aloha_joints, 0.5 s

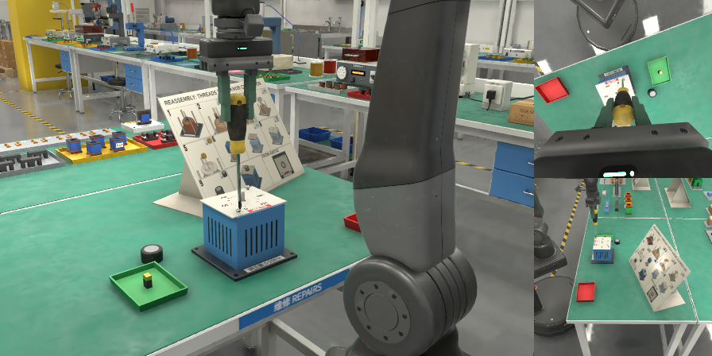R joints 30 9 82 0 88 -161, 354 -249 296, 0 0 -100, 76 65 0, 31. Torso joints 347. Base. Camera 86 553 469, 25 -91 -32, -96 -26 1
[0.530, 0.166, 1.436, -0.003, 1.542, -2.814, 0.28, 0.347, 0.000, 0.000, 0.000]

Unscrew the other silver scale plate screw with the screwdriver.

[0.533, 0.161, 1.421, -0.002, 1.557, -2.042, 0.19, 0.347, 0.000, 0.000, 0.000]
